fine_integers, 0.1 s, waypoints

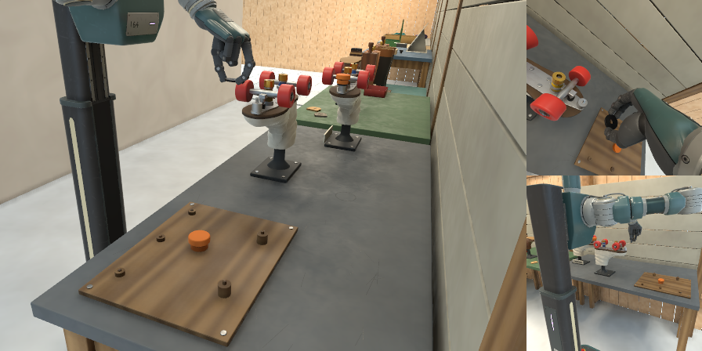R 446 -144 1055, 2 0 -100, 100 0 2, 24, tips 15 28 124, 23 67 125, 7 67 125, -10 43 55, -22 42 51. Base. Camera 815 -921 1199, -32 86 -40, 93 36 5
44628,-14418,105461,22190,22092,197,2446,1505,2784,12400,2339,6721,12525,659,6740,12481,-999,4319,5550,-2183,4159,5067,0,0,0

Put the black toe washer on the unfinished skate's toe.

45795,-11935,106770,22152,21763,579,1010,1592,4063,12063,2249,6189,12349,649,6077,12273,-1012,4348,5532,-2143,4158,5065,-47,-78,2
